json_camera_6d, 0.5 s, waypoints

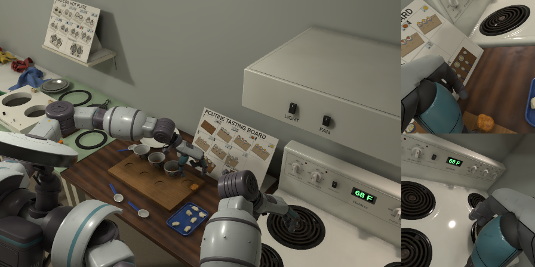R 207 293 1172, 1 82 58, 97 -15 20, 119, tips 21 -14 152, 30 130 154, 6 130 155. L -33 177 1708, 1 84 54, -99 7 -9, 44, tips 21 -14 153, 22 -101 155, 9 -54 92. Camera 1248, -1 -81 -58
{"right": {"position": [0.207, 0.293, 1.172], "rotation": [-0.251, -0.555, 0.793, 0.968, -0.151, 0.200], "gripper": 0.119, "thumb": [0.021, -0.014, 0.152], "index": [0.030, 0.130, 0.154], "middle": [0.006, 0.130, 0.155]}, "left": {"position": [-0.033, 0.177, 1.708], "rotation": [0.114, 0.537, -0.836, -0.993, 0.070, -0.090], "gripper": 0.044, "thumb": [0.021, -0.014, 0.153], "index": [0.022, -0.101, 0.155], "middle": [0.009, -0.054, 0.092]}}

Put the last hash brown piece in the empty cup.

{"right": {"position": [0.207, 0.293, 1.172], "rotation": [-0.251, -0.555, 0.793, 0.968, -0.151, 0.201], "gripper": 0.119, "thumb": [0.021, -0.014, 0.152], "index": [0.030, 0.130, 0.154], "middle": [0.006, 0.130, 0.155]}, "left": {"position": [-0.030, 0.195, 1.723], "rotation": [-0.491, 0.425, -0.760, -0.870, -0.274, 0.409], "gripper": 0.021, "thumb": [0.022, -0.028, 0.153], "index": [0.022, -0.088, 0.155], "middle": [0.009, -0.054, 0.092]}}
